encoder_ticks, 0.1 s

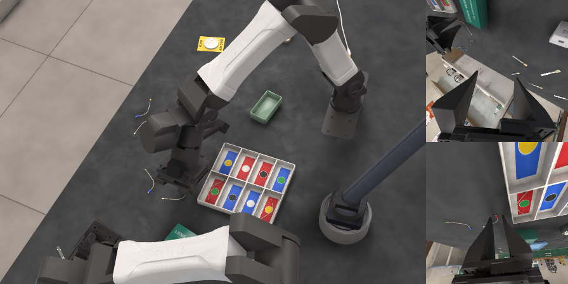R joints 49 24 100 35 78 -31, 325 19 17, 7 40 -92, -99 15 -2, 21. L joints -12 -2 117 45 47 -20, 368 260 112, 40 -61 -69, 39 79 -48, 75. Camera -13 708 1282, 21 -53 -82, -95 -31 -4
2600,2318,3189,2450,2937,1697,21,1907,2023,3375,2560,2583,1817,75

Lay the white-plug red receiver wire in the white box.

2600,2322,3191,2447,2937,1699,21,1907,2023,3375,2560,2583,1817,75
